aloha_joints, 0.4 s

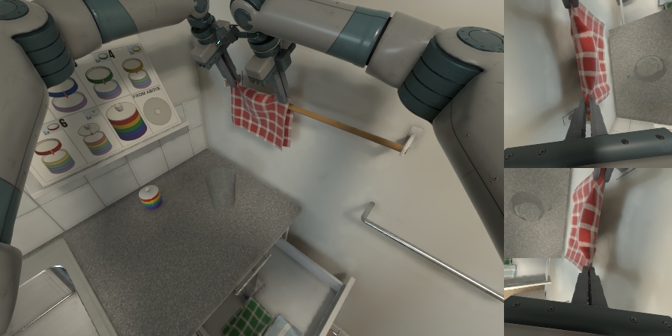R joints 104 -1 -86 67 71 -103 5, 752 32 1391, 43 -26 -87, 73 -46 50, 3. L joints 110 28 -107 62 109 -63 -91, 862 202 1383, 42 -26 -87, -74 46 -50, 9. Torso joints 940. Base. Head 10 42. Camera 141 17 1671, 73 13 -67, 17 -99 0
[1.929, 0.494, -1.862, 1.075, 1.904, -1.095, -1.586, 0.07, 1.813, -0.016, -1.501, 1.165, 1.236, -1.795, 0.091, 0.02, 0.940, 0.000, 0.000, 0.000, 0.173, 0.734]

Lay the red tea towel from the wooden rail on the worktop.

[1.938, 0.503, -1.862, 1.093, 1.897, -1.095, -1.578, 0.06, 1.819, -0.019, -1.497, 1.164, 1.239, -1.802, 0.092, 0.04, 0.940, 0.000, 0.000, 0.000, 0.171, 0.734]
